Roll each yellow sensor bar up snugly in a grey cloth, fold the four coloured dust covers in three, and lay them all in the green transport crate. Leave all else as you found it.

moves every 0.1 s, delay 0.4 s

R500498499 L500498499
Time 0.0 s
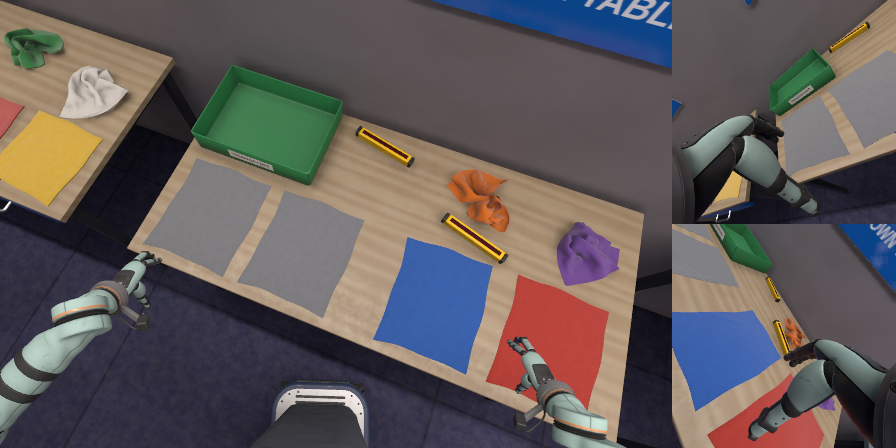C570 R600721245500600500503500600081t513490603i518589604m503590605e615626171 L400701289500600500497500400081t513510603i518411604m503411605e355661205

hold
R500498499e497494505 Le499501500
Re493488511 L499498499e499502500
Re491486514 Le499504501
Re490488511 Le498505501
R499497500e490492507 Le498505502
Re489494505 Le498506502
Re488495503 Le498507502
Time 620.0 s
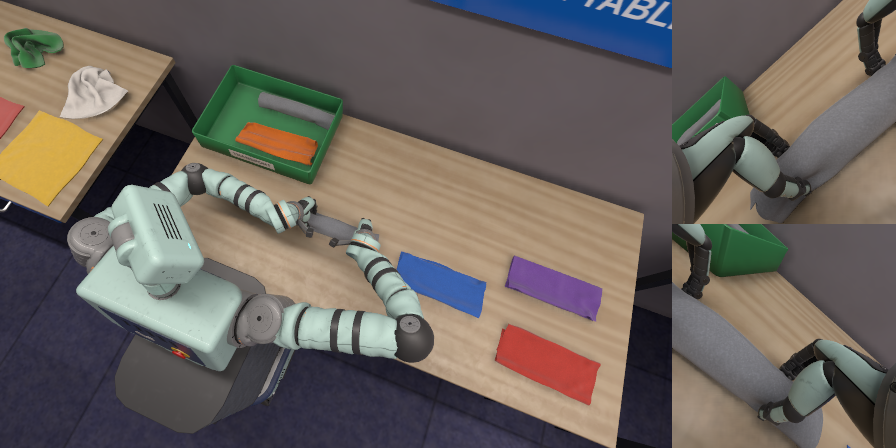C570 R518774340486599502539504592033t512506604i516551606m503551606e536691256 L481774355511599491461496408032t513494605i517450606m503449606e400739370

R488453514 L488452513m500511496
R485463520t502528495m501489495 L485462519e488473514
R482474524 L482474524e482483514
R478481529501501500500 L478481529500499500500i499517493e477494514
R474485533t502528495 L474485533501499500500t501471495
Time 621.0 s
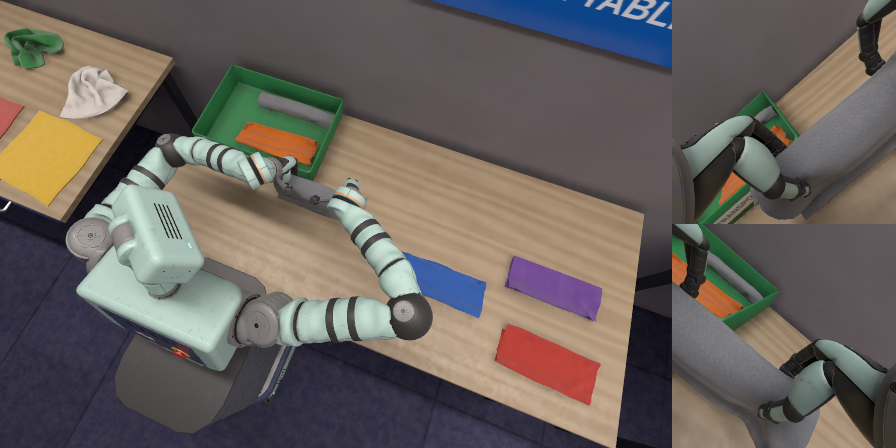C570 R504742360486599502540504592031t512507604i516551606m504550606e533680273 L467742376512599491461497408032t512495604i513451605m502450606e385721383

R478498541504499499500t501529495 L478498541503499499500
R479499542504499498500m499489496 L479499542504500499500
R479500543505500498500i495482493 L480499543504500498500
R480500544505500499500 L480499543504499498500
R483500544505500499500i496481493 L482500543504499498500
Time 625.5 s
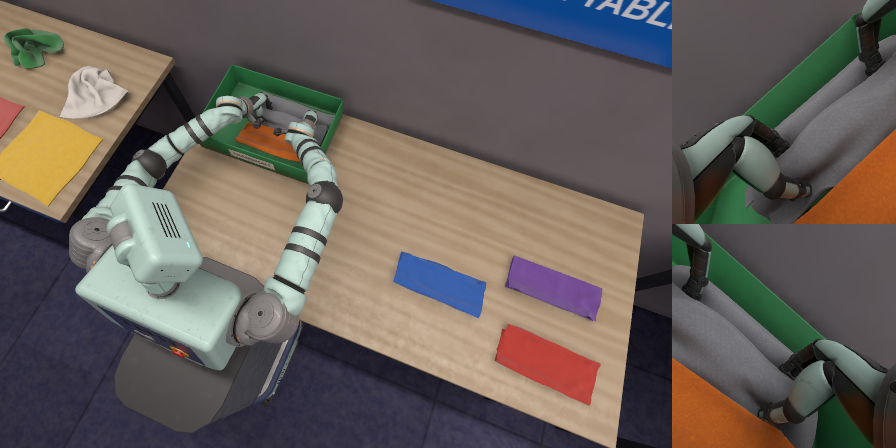C570 R478773438495597524538480590032t511504604i517550606m504549607e493709339 L441774453521597513461520410032t513496604i517452606m504451606e362743383

hold
hold
hold
hold
hold
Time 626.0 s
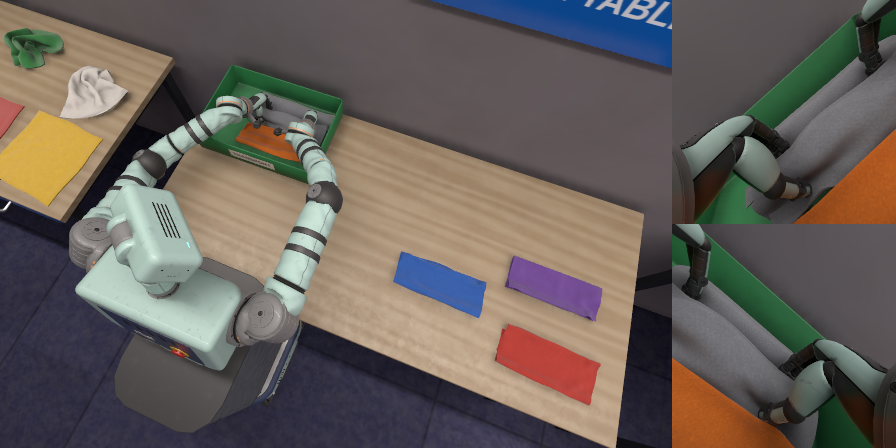C570 R478773438495597524538480590032t511504604i517549606m504549607e493709339 L441774453521597513461520410032t514496604i517452606m504451606e362743383

hold
hold
hold
hold
hold
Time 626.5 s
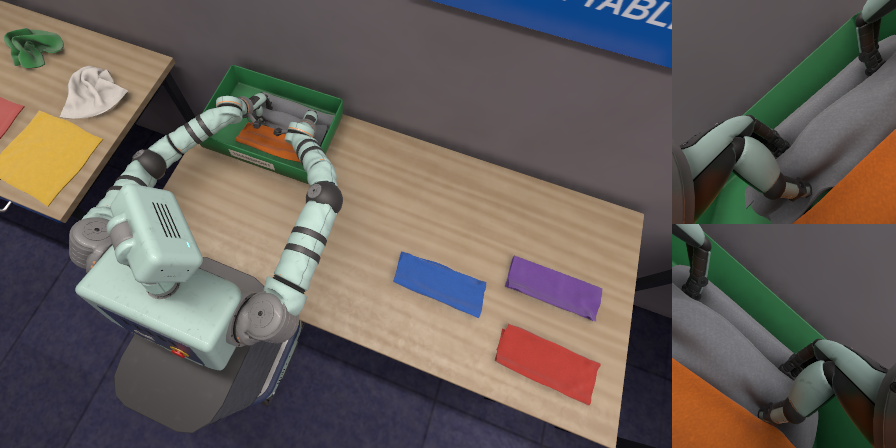C570 R478773438495597524538480590032t511504604i517549606m504549607e493709339 L441774453521597513461520410032t513496604i517452606m504451606e362743383

hold
hold
hold
hold
hold
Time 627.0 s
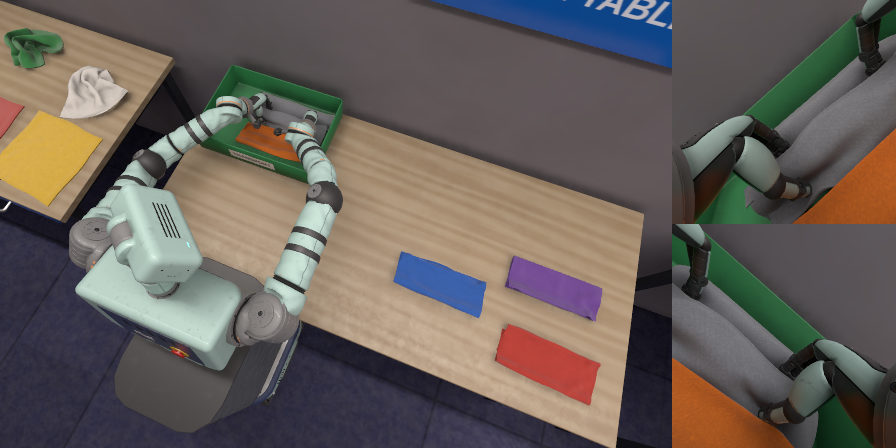C570 R478773438495597524538479590032t511504604i517550606m504549607e493709339 L441774453521597513461520410032t513496604i517452606m504451606e362743383

hold
hold
hold
hold
hold
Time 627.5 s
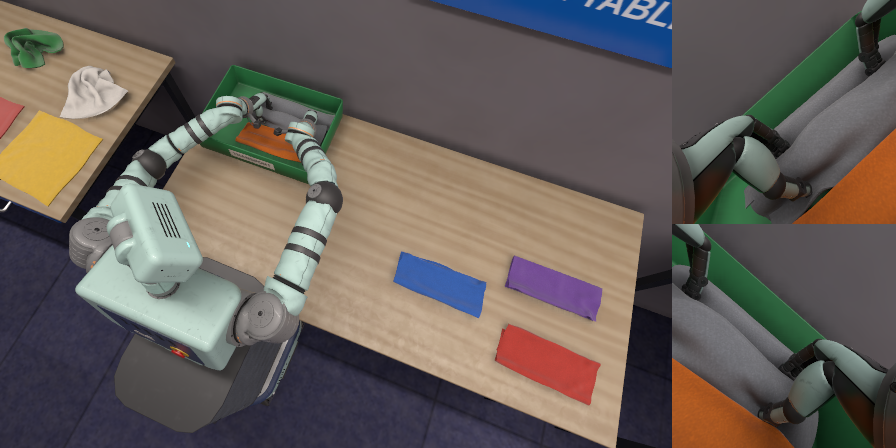C570 R478773438495597524538479590033t511504604i517550606m504549607e493709339 L441774453521597513461520410032t513496604i517452606m504451606e362743383

hold
hold
hold
hold
hold
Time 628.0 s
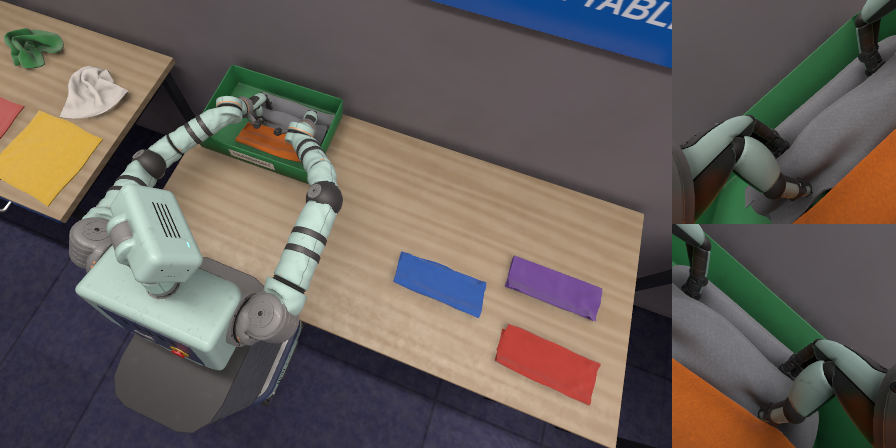C570 R478773438495597524538479590032t511504604i517550606m504549607e493709339 L441774453521597513461520410032t514496604i517452606m504451606e362743383

hold
hold
hold
hold
hold
